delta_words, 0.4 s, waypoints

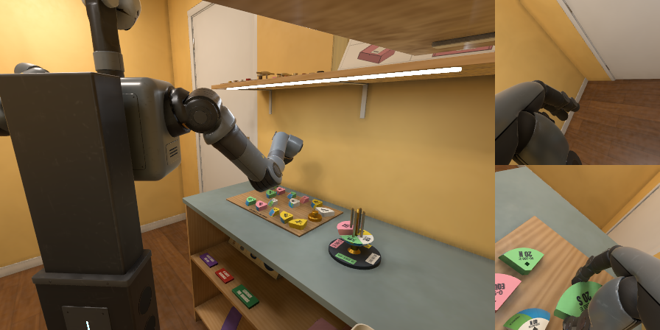R 128 389 1136, 3 100 -6, -64 6 76, 72, tips 16 32 123, 27 87 125, 6 153 101, -16 87 121. L -762 87 1046, 1 100 0, -6 0 -100, 96, tips 17 13 122, 29 -106 123, 6 -107 125, -18 -107 121. Base. Camera 495, 0 25 97, 100 1 0

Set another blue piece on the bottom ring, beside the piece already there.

R right 64 up 39 near 143 ccw 12 close 15t501508498i499494500r500498500 L right 0 B500500500
